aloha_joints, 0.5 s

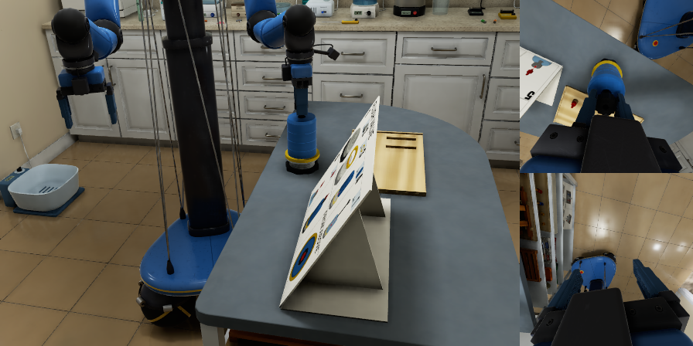R joints 4 20 94 0 -114 -4, 540 -246 215, 0 0 -100, 0 -100 0, 94. L joints 8 12 99 0 -110 -104, 497 275 176, 1 1 -100, -100 10 -1, 35. Torso joints 845. Base. Camera 1753 8 669, -88 10 -47, 14 99 -5
[0.142, 0.207, 1.722, -0.005, -1.923, -1.812, 0.37, 0.064, 0.346, 1.649, 0.000, -1.995, -0.064, 1.00, 0.845, 0.000, 0.000, 0.000]

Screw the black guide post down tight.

[0.144, 0.201, 1.730, 0.000, -1.930, -1.856, 0.53, 0.064, 0.347, 1.650, 0.000, -1.997, -0.064, 1.00, 0.844, 0.000, 0.000, 0.000]
